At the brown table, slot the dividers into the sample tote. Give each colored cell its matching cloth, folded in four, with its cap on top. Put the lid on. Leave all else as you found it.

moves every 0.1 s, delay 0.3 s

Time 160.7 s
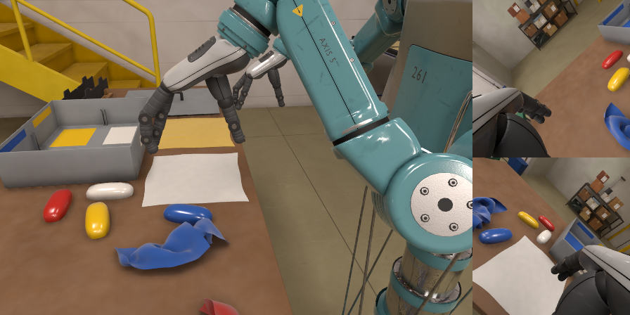C529 R515575459500600500401500486096t515488623i521606624m504606625e590555506 L485550353500600500599500514096t515512623i521394624m504394625e547551318

hold
B500498500
B500491500
B500483500
B500474500
B500466500
B500458500
B500451500
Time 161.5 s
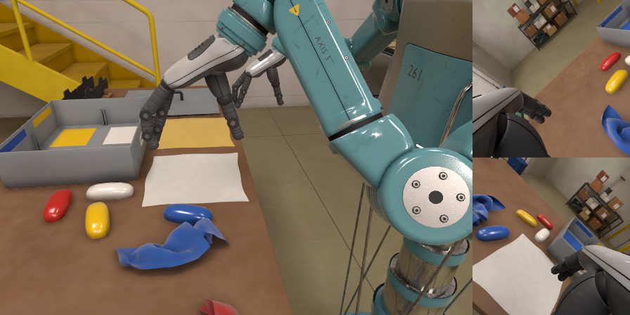C529 R514575463500600500401500486096t515488623i521606624m504606625e590555509 L485550357500600500599500514096t515512623i521394624m504394625e547551322

B500445500
B500441500
B500437500
B500434500
B500432500
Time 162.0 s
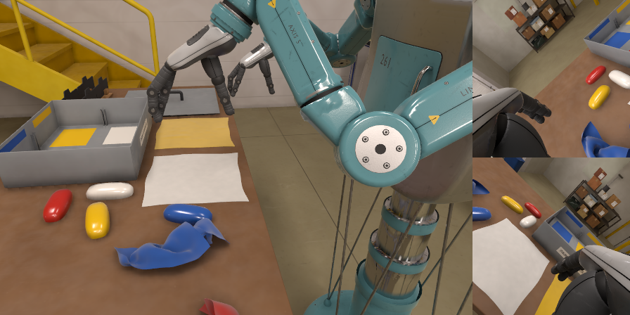C529 R511575489500600500401500486096t515488623i521606624m504606625e587555533 L481550383500600500599500514096t515512623i521394624m504394625e543551345

B500431499
B500430499
B500432500
B500434500
B500438500
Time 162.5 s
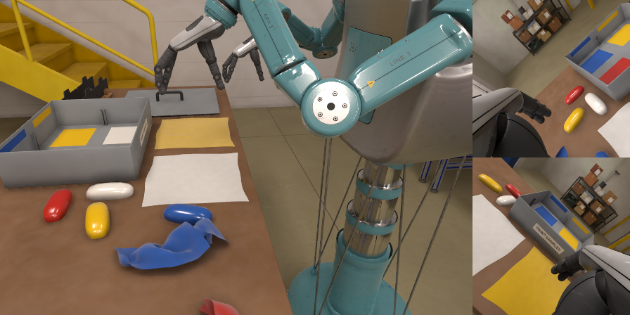C529 R506575526500600500401500486096t515488623i521606624m504606625e582555569 L476550420500600500599500514096t515512623i521394624m504394625e538551381

B500442500
B500448500
B500454500
B500460500
B500468500
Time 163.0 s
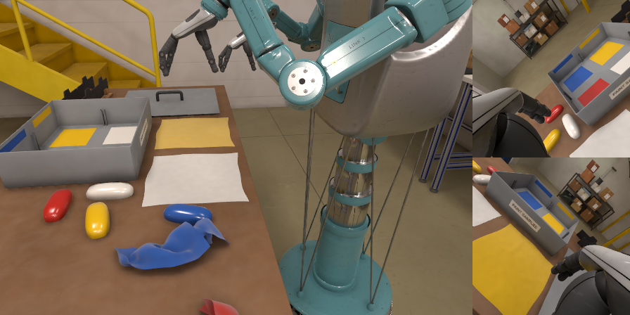C529 R501575560500600500401500486096t515488623i521606624m504606625e577555604 L471550455500600500599500514096t515512623i521394624m504394625e533551417

B500476500
B500484500
hold
hold
hold
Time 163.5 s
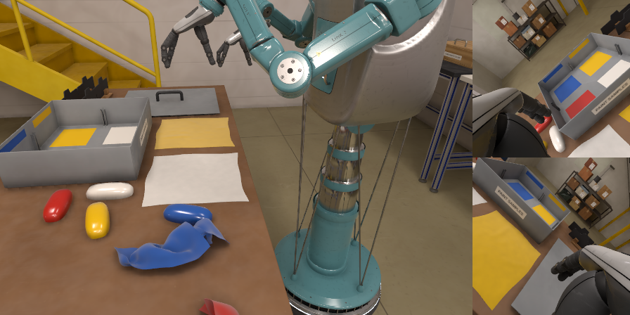C529 R498575579500600500401500486096t515488623i521606624m504606625e574555624 L468550473500600500599500514096t515512623i521394624m504394625e530551437

hold
hold
hold
B501496500
B503488500
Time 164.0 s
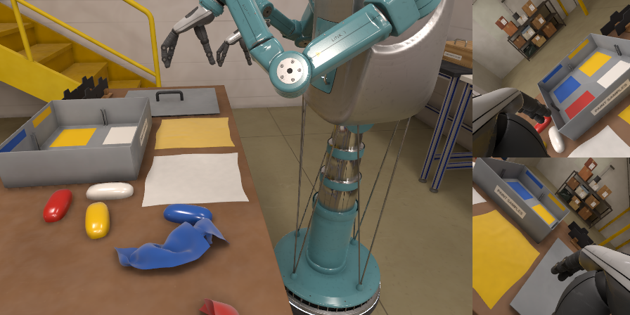C529 R498575579500600500401500486096t515488623i521606624m504606625e574555626 L468550473500600500599500514096t515512623i521394624m504394625e530551438

B505478500
B507467500
B509458500
B510451499
B512445499
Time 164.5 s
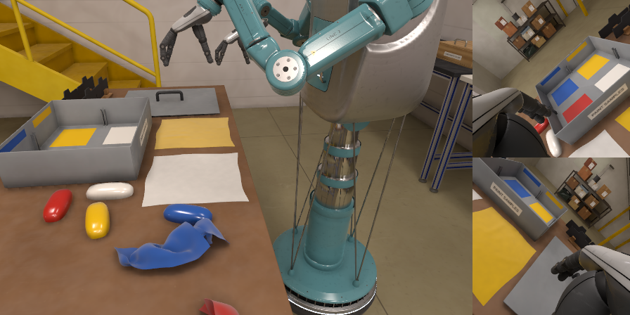C529 R496575585500600500401500486096t515488623i521606624m504606625e572555630 L466550479500600500599500514096t515512623i521394624m504394625e528551443

B513440500
B514436500
B514435499
B514435499
B514436500
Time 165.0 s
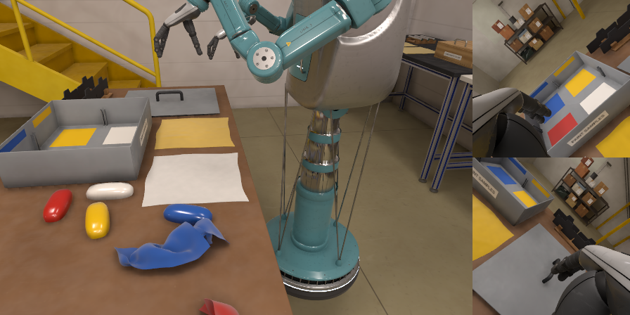C529 R486575614500600500401500486096t515488623i521606624m504606625e563555657 L456550508500600500599500514096t515512623i521394624m504394625e519551470

B513439500
B512444499
B511450499
B509457500
B507466500
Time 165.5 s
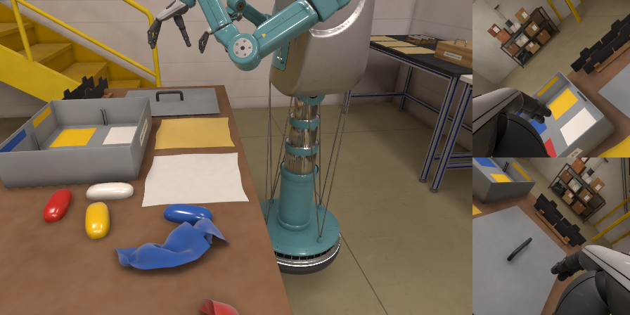C529 R474575648500600500401500487096t515488623i521606624m504606625e550555691 L443550542500600500599500513096t515512623i521394624m504394625e506551504

B506475500
B504485500
hold
hold
hold
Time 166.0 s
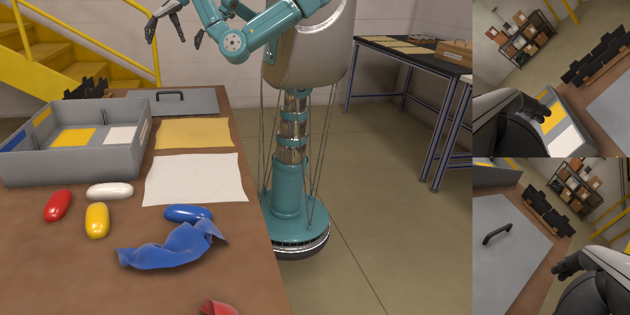C529 R467575667500600500401500487096t515488623i521606624m504606625e543555712 L436550561500600500599500513096t515512623i521394624m504394625e499551525

hold
hold
hold
B500500505
B500499512
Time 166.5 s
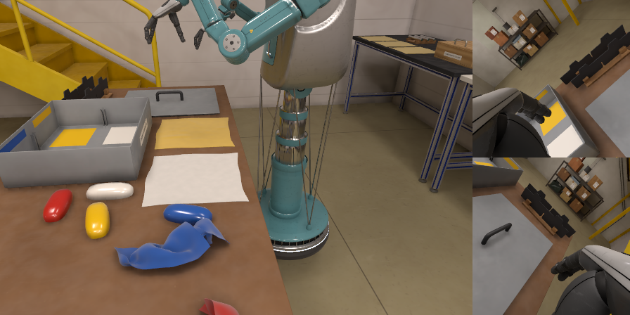C529 R467575667500600500401500487096t515488623i521606624m504606625e543555713 L436550561500600500599500513096t515512623i521394624m504394625e498551526

B500497521
B501496529
B501495537
B501495544
B500494550
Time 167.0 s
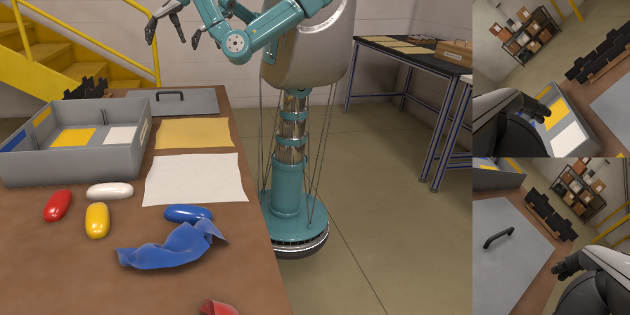C529 R464575663500600500402500482096t515488623i521606624m504606625e538555713 L438550556500600500598500518096t515512623i521394624m504394625e500551524

B501493556
B501492562
B501492568
B501492572
B502491576
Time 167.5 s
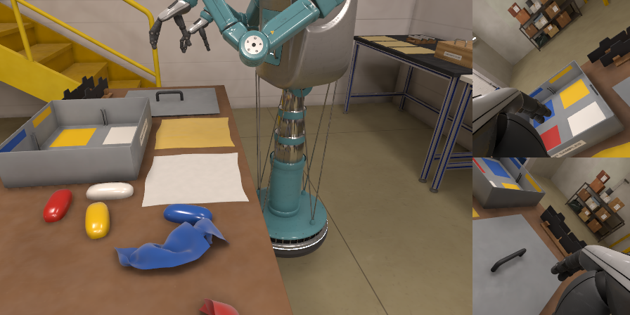C529 R452575646500600500407500464096t515488623i521606624m504606625e517555710 L446550537500600500593500536096t515512623i521394624m504394625e513551517

B502490578
B502490580
B501490582
B501490582
B502490581
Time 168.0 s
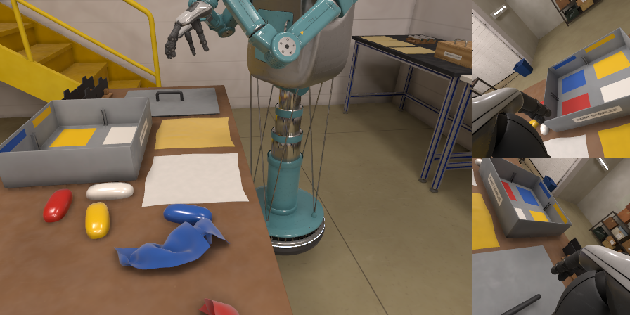C529 R440575617500600500421500439096t515488623i521606624m504606625e485555697 L466550511500600500579500561096t515512623i521394624m504394625e534551511

B502490580
B502491578
B501491575
B501491572
B501492567
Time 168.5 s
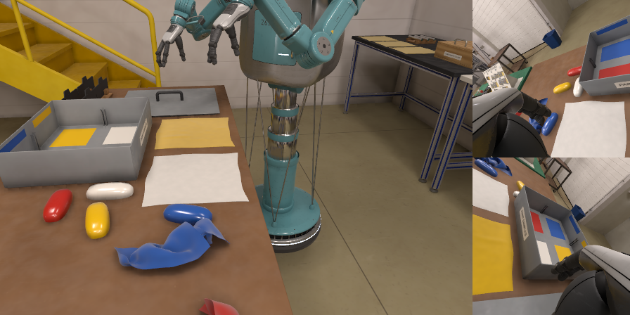C529 R436575583500600500443500418096t515488623i521606624m504606625e455555673 L494550490500600500557500582096t515512623i521394624m504394625e559551511

B502493562
B501493556
B501494550
B501495542
B500496535
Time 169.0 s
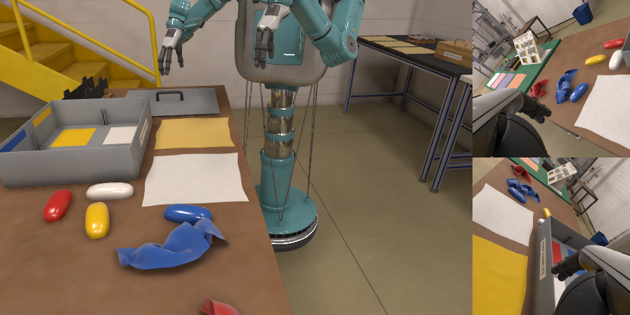C529 R442575555500600500466500406096t515488623i521606624m504606625e437555646 L522550480500600500534500594096t515512623i521394624m504394625e580551518

B500496528
B500497520
B500499511
hold
hold
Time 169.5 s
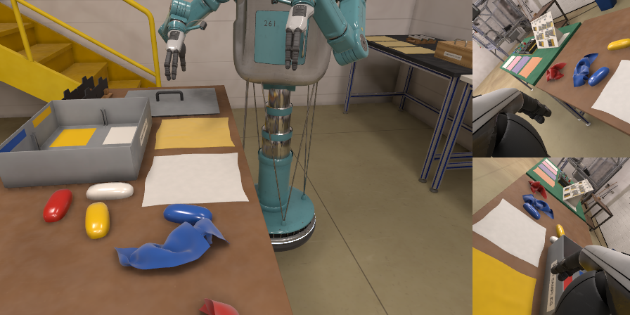C529 R448575541500600500480500402096t515488623i521606624m504606625e430555629 L538550478500600500520500598096t515512623i521394624m504394625e591551524

hold
hold
hold
hold
hold
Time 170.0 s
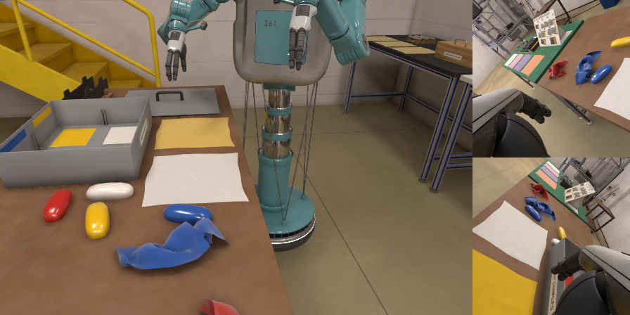C529 R449575540500600500481500402096t515488623i521606624m504606625e429555627 L539550478500600500519500598096t515512623i521394624m504394625e592551525

L500502500
Re498502498 L500504500e500504500
hold
R500500499
hold
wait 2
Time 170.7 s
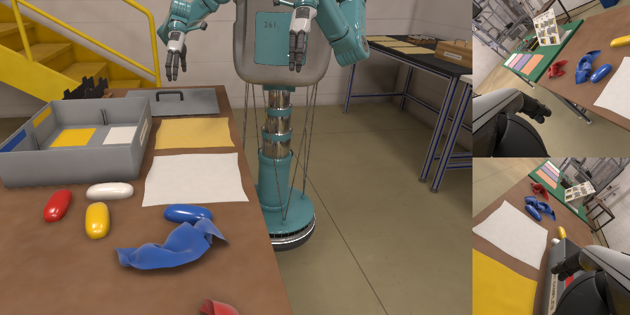C529 R449575540500600500481500402096t515488623i521606624m504606625e429555627 L539551477500600500519500598096t515512623i521394624m504394625e592552525

R499500500
R494499503500502500500t500506501i500494501m500494500
R488499506500503500500t500511501i500489501m500488500
R481499510500505500500t500511501i500488501m500488500
R475498513500508500500t500512500i500488500m500488500
R468497517500510500500t500512500i500489500m500488500
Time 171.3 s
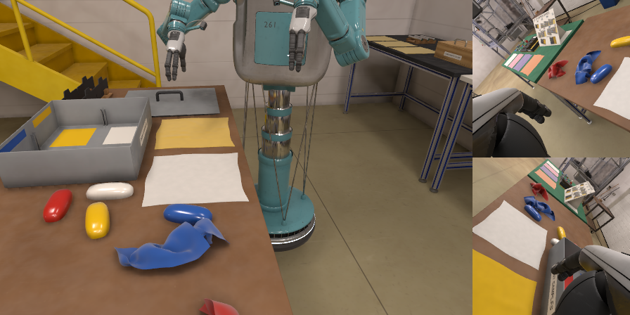C529 R448575540500600500480500402096t515489624i521604625m504605625e429555627 L539551477500600500519500598096t515512623i521394624m504394625e592552525

R463496519500511500500t500512500i500489500m500488500
R460496521501512500500t500512500i500489500m500488500
R459496521501512501500t500504500i500498500m500499500
R460496520500512501500t501516498i500491499m500496499
R460497520500512500500t500501500i500497500m500497500
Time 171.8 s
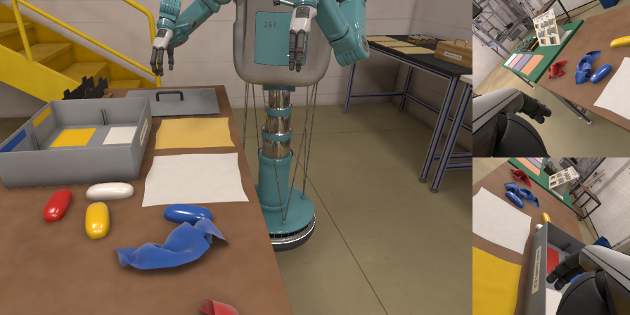C529 R434573548501600499466500406061t515509624i521584626m504585625e433556636 L539551478500600500519500598096t515512623i521394624m504394625e592552525

R460496521500513500500t500503500i500496500m500497500
R459496521501513501500t499496500i500501500m500498500
R460496521501512501500t500499500m500499500
R460496520500512501500t500499500
R460496520500512501500
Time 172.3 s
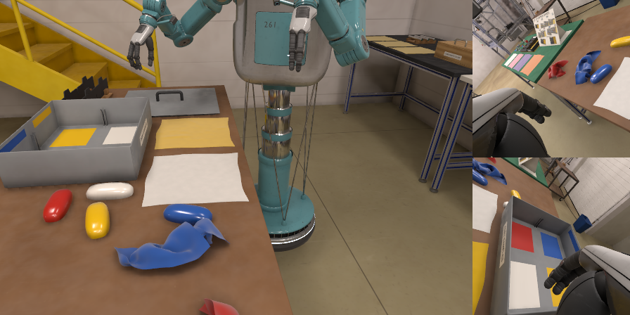C529 R413571559501600499446500416043t515519624i521575625m504577625e438557643 L539551478500600500519500598096t515512623i521394624m504394625e592552525

R459496520500512500500
R459496521501512500500
R460496521501512501500
R460496520500513501500
R460496520500513501500
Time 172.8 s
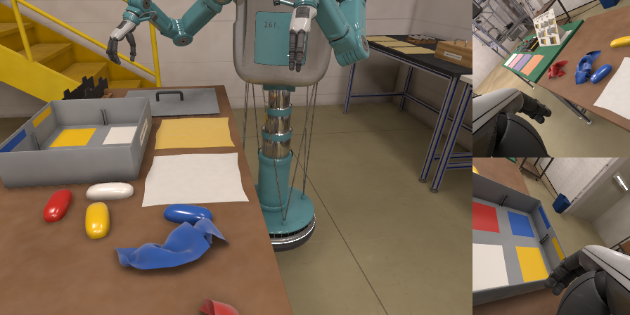C529 R392569570501600500429500429043t515518624i521576625m504576625e437556644 L539551478500600500519500598096t515512623i521394624m504394625e592552525

R460496520500512501500
R460496521500512501500
R459496521500512501500
R460496520500512500500
R460496520501512500500e486484494
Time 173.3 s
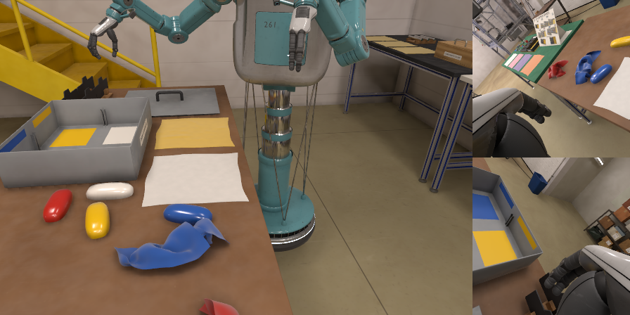C529 R371567581501600500415500447043t515518624i521576625m504576625e433552642 L539551478500600500519500598096t515512623i521394624m504394625e592552525

R460495521501512501500e486482494
R459495521500512501500e486482492
R459496520500513501500
R460497520501513501500
R461496519501512501500
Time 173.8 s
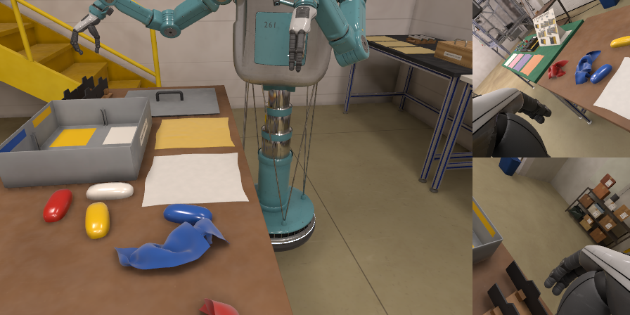C529 R350565592501600500406501466043t515518624i521576625m504576625e426545638 L539551477500600500519500598096t515512623i521394624m504394625e592552524

R465496518500510501500
R471496515500509501500
R478498511501507501500
R484498507501505501500
R491499503
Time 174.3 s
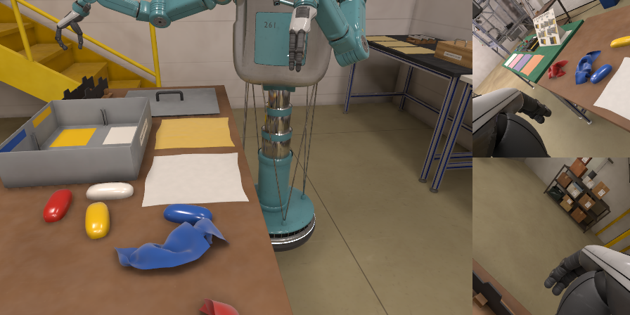C529 R329563603501600500401501487043t515518624i521576625m504576625e418533631 L539551477500600500519500598096t515512623i521394624m504394625e592552524

hold
R500500500500500501500
R500500500
hold
R500502500 L500502500
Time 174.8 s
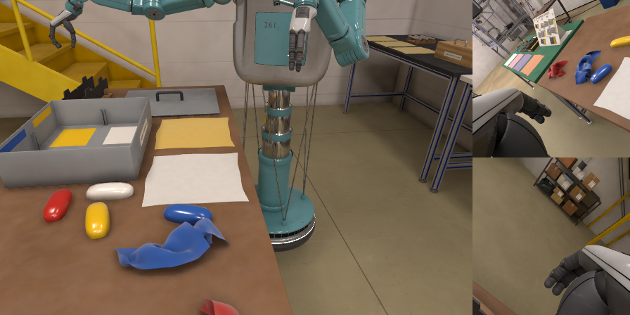C529 R322562607501600500400501495043t515518624i521576625m504576625e415526627 L539551478500600500519500598096t515512623i521394624m504394625e592552524

R500508500e500511496 L500508500e496510502
R500516500e500523491 L500517499e493521502
R500524499e500530489 L499525499e493528502
R499526499e500530490 L499527499e498527500
R500524500e500527492 L500524500e505521494
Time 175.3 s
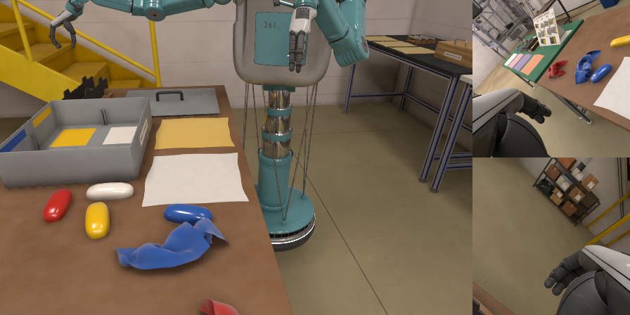C529 R322563607500600500400500495043t515518624i521576625m504576625e415528626 L539552478500600500519500598096t515512623i521394624m504394625e592553525

R501522500e500526493 L501522500e511516489
R500520499e500525493 L500520500e512514487
R500521500501500500500e500525492 L500520500e512514487
R500521500e500525492 L500520500501500500500e511513487
R500520500500500500500e500525492 L501520500e511513488
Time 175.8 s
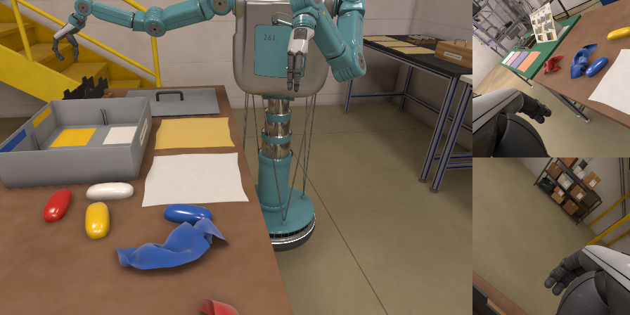C529 R322576606500600500400500495043t515518624i521576625m504576625e415543622 L539565477500600500519500598096t515512623i521394624m504394625e593566523

R500517501e499524491 L501516500500500500500e509512488
R500510501e499518492 L500509501e505509489
Re499509495
R500499500500500500500
hold
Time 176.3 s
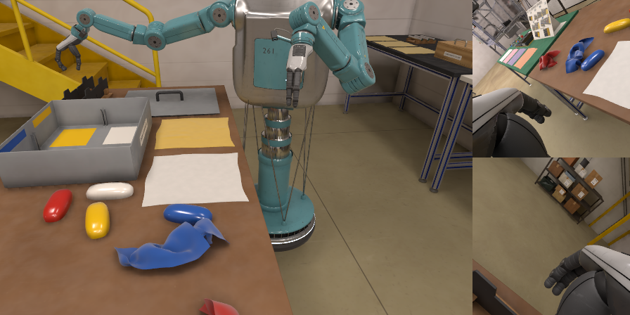C529 R322586607500600500400500495043t515518624i521576625m504576625e415557617 L539575477500600500519500598096t515512623i521394624m504394625e598573517

hold
hold
R500505500t500502500i500497500m500497500
R499510500t500505500i500495500m500495500 L500500500
R498515500
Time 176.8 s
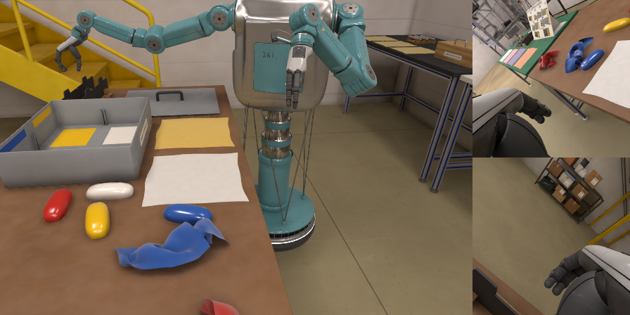C529 R322587607500600500400500495043t515518624i521576625m504576625e415559616 L539576478500600500519500598096t515512623i521394624m504394625e599574515

R498519499t500504500i500496500m500496500
R498524499500501500500i500498500m500499500
R497528500t501509498i500494499m500497499
R498530500t500501500i500499500m500499500
R499530500t500506499i500496499m500497499
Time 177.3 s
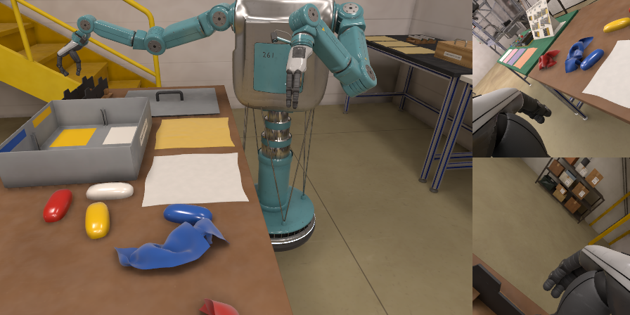C529 R322593607500600500400500495034t515522624i521571625m504571625e415560616 L539576477500600500519500598096t515512623i521394624m504394625e599574515

R499526500t499496501i500503501m500501501
R499521500
R500516500
R500512500i500501500
R500507500
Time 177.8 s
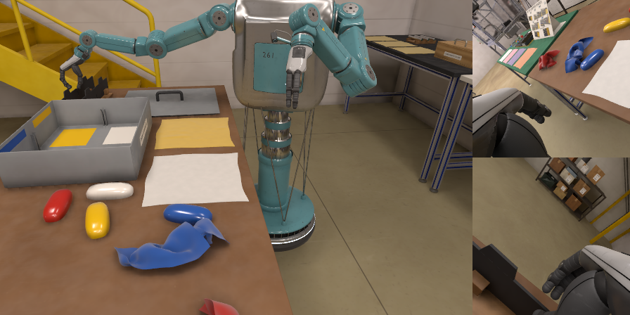C529 R321607606500600500400500496025t516528624i521567625m504569625e416563614 L539576477500600500519500598096t515512623i521394624m504394625e599574515

hold
hold
hold
Rt500505500i500495500m500494500
hold
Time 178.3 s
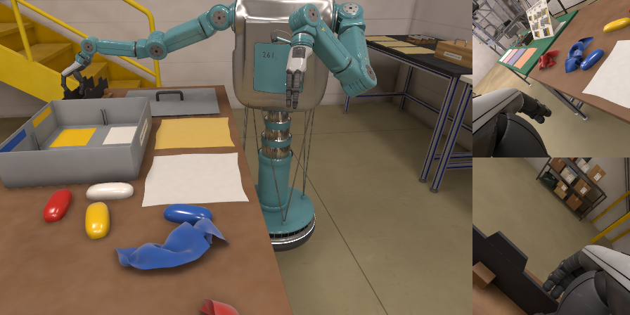C529 R321613606500600500400500496032t515523624i521570626m504570626e417564613 L539576477500600500519500598096t515512623i521394624m504394625e599574515

Rt500505500i500494500m500494500
Rt500504500i500494500m500494500
Rt500504500i500494500m500494500
Rt500504500i500494500m500494500
Rt500504500i500494500m500494500
Rt500504500i500494500m500494500
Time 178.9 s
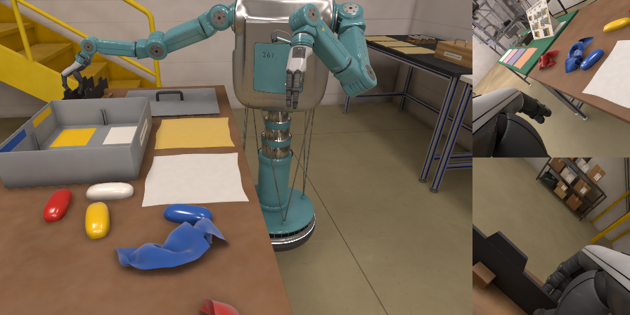C529 R321612606500600500400500496017t515530624i521562626m504562626e417564613 L539576477500600500519500598096t515512623i521394624m504394625e599574515

Rt500504500i500494499m500494499
Rt500504500i500494499m500495499
Rt500505500i500496500m500499500
Rt500505499i500497499m500498499
Rt502518492i499488494m500493496
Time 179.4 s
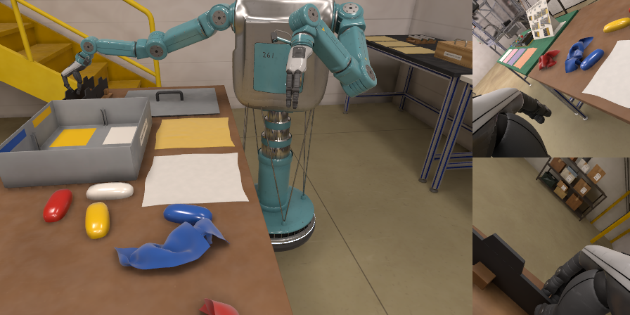C529 R321612606500600500400500496003t515535624i521553625m504553626e417564613 L539576477500600500519500598096t515512623i521394624m504394625e599574515

Rt504530485i498480489m501488493
Rt504533483i497478488m501487493
hold
hold
hold
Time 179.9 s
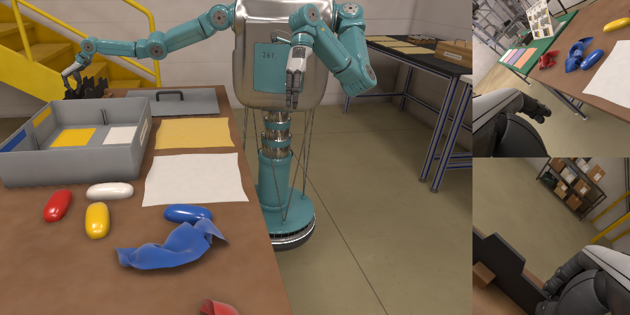C529 R321613606500600500400500496000t516539624i521551625m505552625e417564613 L539576477500600500519500598096t515512623i521394624m504394625e599574515

R501495500
R501490500
R500485500
R500480500
R500474500
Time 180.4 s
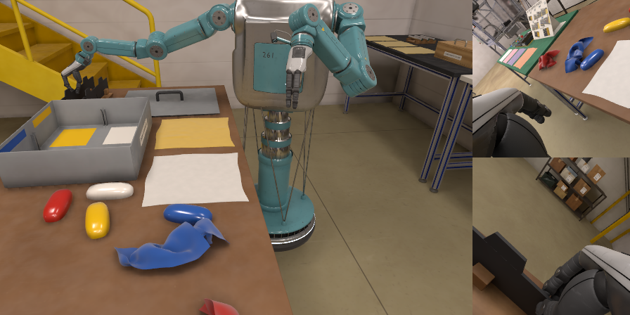C529 R321611606500600500400500496000t516539624i522551625m504552625e417564613 L539576477500600500519500598096t515512623i521394624m504394625e599574515

R501470500
R501465500
R502461500
R504460499
R506463497
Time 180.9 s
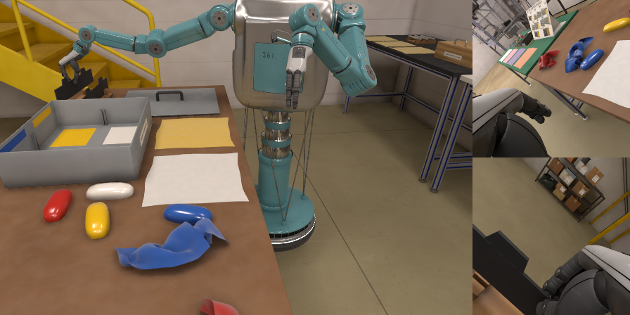C529 R321599606500600500400500496000t515539624i522551625m504552625e416562615 L539576477500600500519500598096t515512623i521394624m504394625e599574515

R511473489
R517484479
R522493472499499500500
R524496469
R525498468500499499500
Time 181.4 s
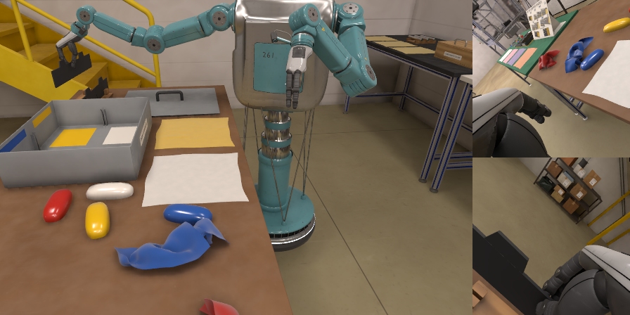C529 R325582603500600500400500496000t515539624i522551625m504552625e415559616 L539576478500600500519500598096t515512623i521394624m504394625e599574515

R525498467500499499500
R525499466
R525498467
R525498467500499499500
R525498467
